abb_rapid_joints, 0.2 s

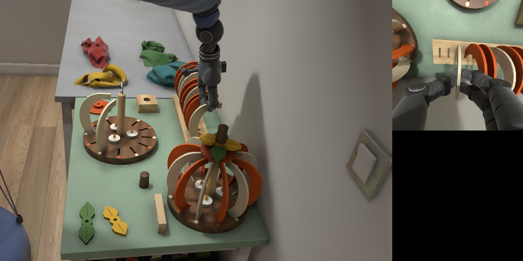R joints 108 27 -120 89 -57 10 63, 912 -121 181, 18 13 -98, -2 99 12, 0, tips 0 -10 176, 15 12 177, -15 12 178. Torso joints 691. Base. Camera 580 -1170 830, 23 79 -57, 97 -19 13
MoveAbsJ [107.7,27.1,-120.3,89.2,-56.6,9.8,62.8], vmax, fine, tool0;
g_MoveTo 0.0;
Set_thumb [0.0,-10.3,175.6];
Set_index [15.2,12.3,177.3];
Set_middle [-15.2,11.6,177.9];
Set_torso [690.6];
Set_base [0.0,0.0,0.0];

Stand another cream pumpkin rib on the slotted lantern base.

MoveAbsJ [108.3,26.9,-120.7,89.4,-56.5,10.2,63.3], vmax, fine, tool0;
Set_thumb [0.0,13.3,162.8];
Set_index [15.2,-6.2,168.8];
Set_middle [-15.2,-10.0,168.0];
Set_torso [689.2];
